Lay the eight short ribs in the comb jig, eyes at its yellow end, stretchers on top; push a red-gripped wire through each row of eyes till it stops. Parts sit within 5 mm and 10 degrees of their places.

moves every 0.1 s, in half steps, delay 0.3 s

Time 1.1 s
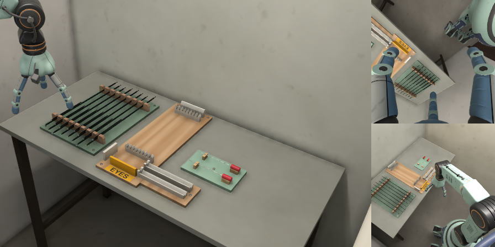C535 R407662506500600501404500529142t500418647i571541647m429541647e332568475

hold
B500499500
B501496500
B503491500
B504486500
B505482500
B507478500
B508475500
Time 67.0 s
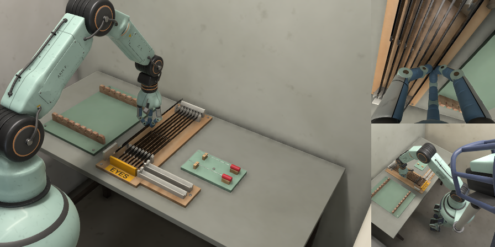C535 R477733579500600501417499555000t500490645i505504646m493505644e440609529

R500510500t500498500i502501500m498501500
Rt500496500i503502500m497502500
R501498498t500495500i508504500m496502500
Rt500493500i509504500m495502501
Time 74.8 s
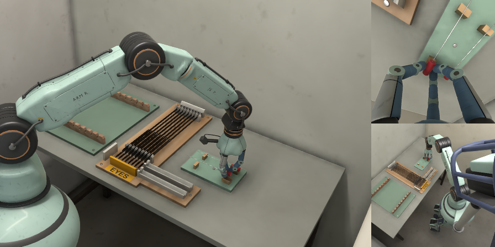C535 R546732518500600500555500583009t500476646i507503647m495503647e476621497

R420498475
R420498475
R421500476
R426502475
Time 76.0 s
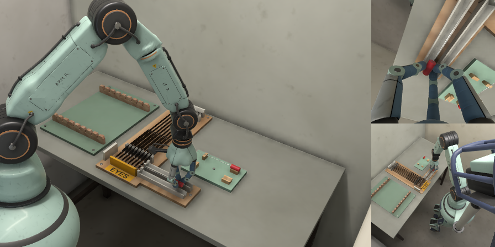C535 R506733503500600500555500583009t500476646i507503647m495503647e460597493

R500504500499500497500
R502508501497502492500
R501512503495504491500
R501514503495502491500
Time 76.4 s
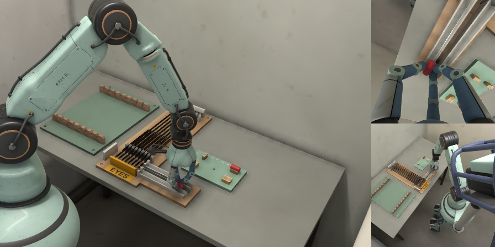C535 R506733502500600500555500583009t500476646i507503647m495503647e460597493

R500516500
R500514500t500506498i491495495m510494494
R500508500t500502499i497498498m503498498
Rt500499500i501501500m499501500
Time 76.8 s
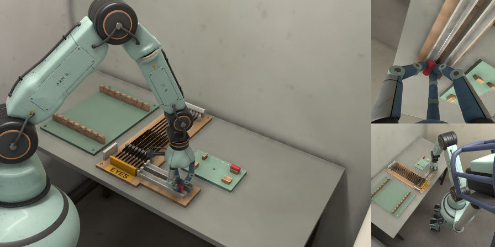C535 R507736503506600496557500582009t500476646i507503647m495503647e460598495

Rt500497500i503502500m497502500
Rt500496500i505503500m496503500
Rt500492500i513507500m486508499
Rt500496500i512507500
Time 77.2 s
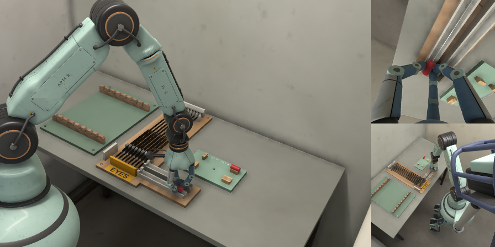C535 R507737503506600496557499582012t500474647i508504647m494504648e461599496

Rt500502500
Rt500507500i506506501m493505501
R502500501t500508500i505506501m495504501
R500500500t500505500i504506501m495504501
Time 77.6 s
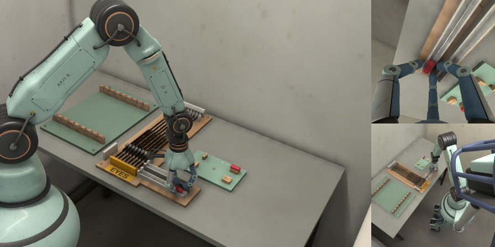C535 R506737502506600496557500582030t500468647i517508646m484509646e461599496

R500500500i504507502m496504501
R501498498
R499496497i503506502m498503501
R499496497i502506502m499502501
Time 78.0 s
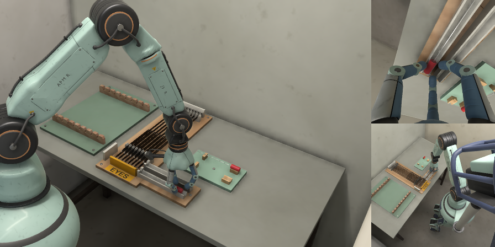C535 R506737502506600496557500582031t500476647i521510646m479511646e461599495

R499498497m502499500
hold
Ri500503500
Rm502499500
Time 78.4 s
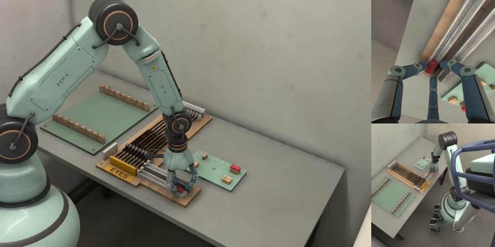C535 R506737501506600496556500583035t500477647i522513647m477514647e461598495

R502500501i499503500m501499500
R511500494502500501500i499502500
R525500486503500503500
R543500474504500506500i498502500
R551500462504498506500i498501500
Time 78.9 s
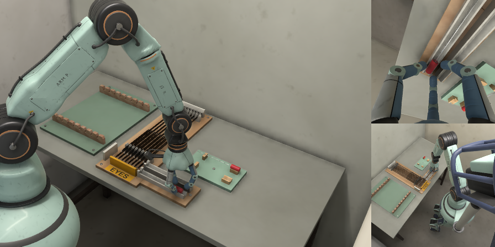C535 R506737501506600496556500583033t500477647i522513647m480512647e461598495

R539504460504498506500
R520506465502498505500i499499500
R499506480i500498500
R484504492i500498500
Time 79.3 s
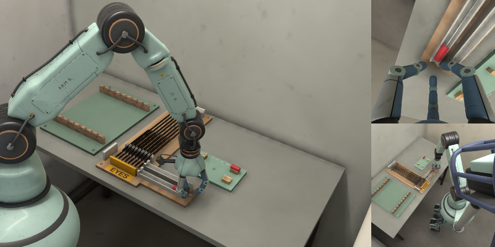C535 R515736494502600500555499583032t500477647i520515647m479512647e465601490

R477502504
R478502513
R474502518i500499500
R469500520
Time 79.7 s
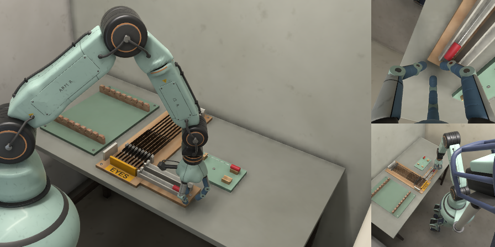C535 R514738491500600500555499583031t500476647i520513647m479512647e467602487

R465498523i501499500
R466500521
R466500521
R468500522
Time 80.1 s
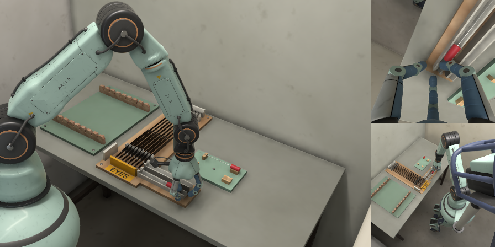C535 R508738495501600500555499583031t500476647i520512647m479512647e465600489

R465500523
R465500523
R466500521
R468500522
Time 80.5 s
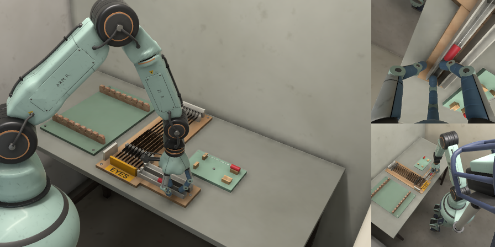C535 R501738500500600500555500583031t500476647i520511647m479512647e461598493

R468500522
R468500522
R471500519
R478500513
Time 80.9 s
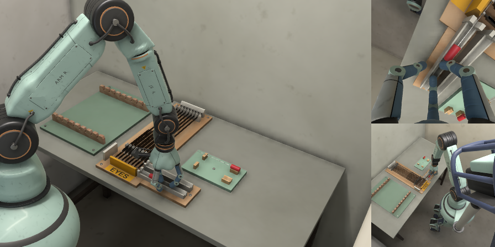C535 R493738505501600500555500583031t500476647i520511647m479512647e458596496

R483500511
R488500508
R493500506
hold
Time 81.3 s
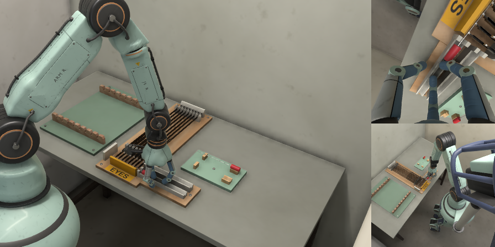C535 R487738508500600500555500583031t500476647i520512647m479512647e455595499

hold
Ri501501500
hold
Ri502501500
hold
R500498500
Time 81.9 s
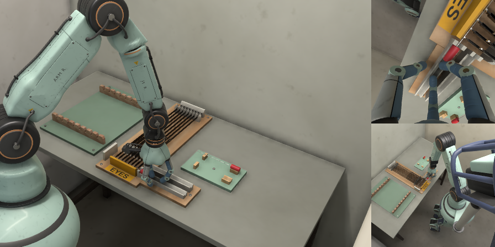C535 R486738509500600500555500583030t500476647i519511646m479512647e454595500

R503488499
R506476496
R519460497
R535450499t500496500i504502500m496502500
R560464511i503502500
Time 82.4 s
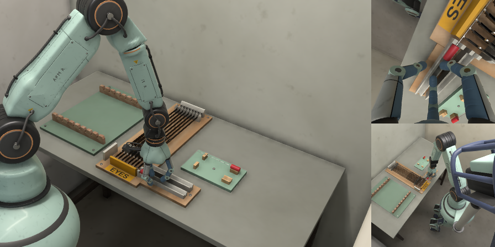C535 R487736509500600500555500583032t500476647i521512646m479512647e453594499

R580484525
R595496533
R598500534t500499500
R598500536
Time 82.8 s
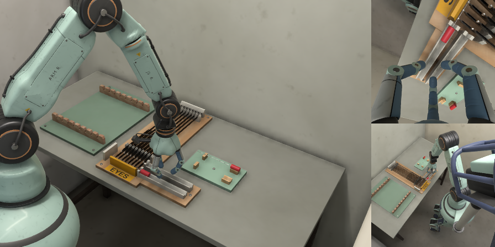C535 R496728510500600500555500583038t500473647i524514646m477514647e451591496

R598500536
R598500534
R598502534
R596502535
